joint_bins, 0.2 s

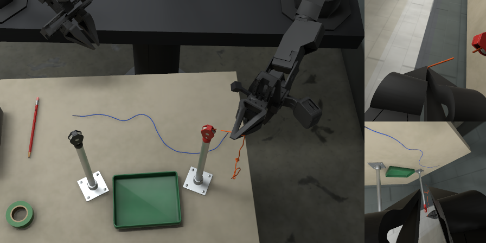R joints 51 -10 138 1 -10 -4, 327 -144 183, 56 68 -48, -79 61 -5, 14. L joints 25 23 83 158 22 -72, 645 161 352, 83 -55 9, 11 -1 -99, 0. Camera 1031 22 1178, -45 4 -89, 1 100 4

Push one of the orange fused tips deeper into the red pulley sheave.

128 128 128 128 128 128 53 128 128 128 128 128 128 0
